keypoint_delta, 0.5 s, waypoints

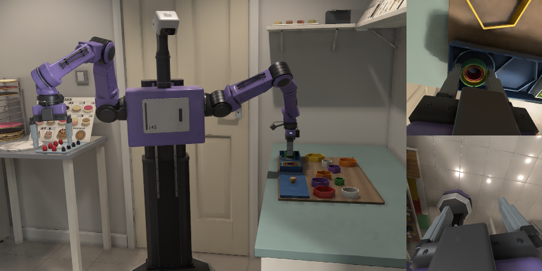R -492 280 1302, 0 100 0, -99 0 -15, 94. L 428 516 2038, 0 100 -1, -17 -1 -99, 51. Camera 1344, 0 20 98, 100 2 0

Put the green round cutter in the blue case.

R500500500 L499510499504500511501499492
